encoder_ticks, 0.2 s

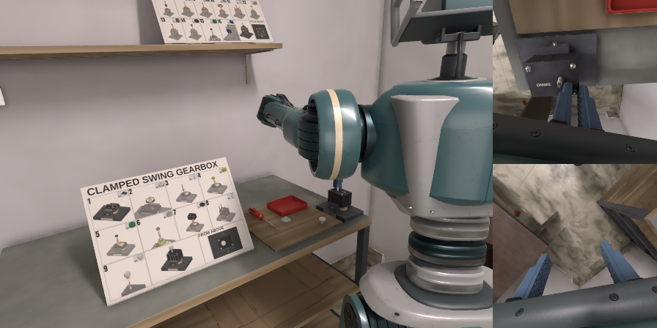R joints 118 53 -125 119 -81 72 -121, 391 -230 178, -1 0 -100, -2 100 0, 70. L joints 94 19 -113 83 -84 69 169, 505 76 97, 2 0 -100, 95 30 2, 9. Torso joints 479. Base. Camera -549 346 530, 95 6 -30, 5 -100 -6
3389,2653,627,3405,1129,2866,667,70,3119,2266,767,2987,1094,2836,3970,9,479,0,0,2048

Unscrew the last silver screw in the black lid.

3389,2652,627,3405,1130,2866,667,70,3110,2270,779,2987,1085,2840,3714,13,479,0,0,2048
